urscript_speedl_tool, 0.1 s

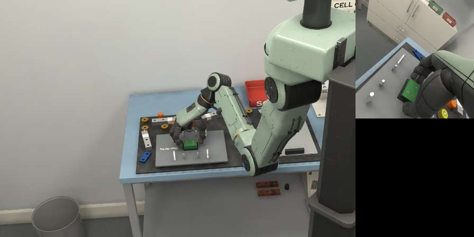R -48 1166 1489, 0 100 -3, -100 0 -7, 60, tips 19 16 148, 31 95 150, 8 95 149, -13 48 79. Base. Camera 1222, -5 58 81, 100 8 0

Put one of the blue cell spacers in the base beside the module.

speedl(in_tool([0.002, 0.000, -0.050, 0.00, 0.00, 0.00]), a=5)
rq_move(124)
set_thumb([0.000, 0.000, 0.000])
set_index([0.000, 0.000, 0.000])
set_middle([0.000, 0.000, 0.000])
set_ring([0.000, 0.000, 0.000])
set_base([0.000, 0.000, 0.00])
